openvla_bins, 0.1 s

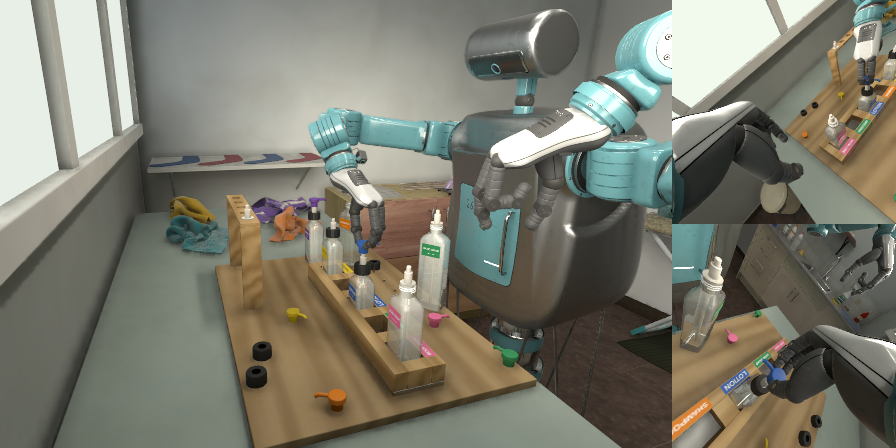R 55 31 825, -2 96 28, 57 24 -79, 18, tips 15 29 124, 24 61 126, 7 63 125. L 209 -6 514, -2 88 47, 100 1 3, 25, tips 15 -19 124, 15 -74 125, 7 -44 74. Base. Camera 447, 2 -96 -28

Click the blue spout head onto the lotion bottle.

127 130 129 128 128 128 8 128 128 128 128 128 128 128 128 128 128 128 128 128 128 128 67 128 128 128 128 128 128 128 128 128 128 128 128
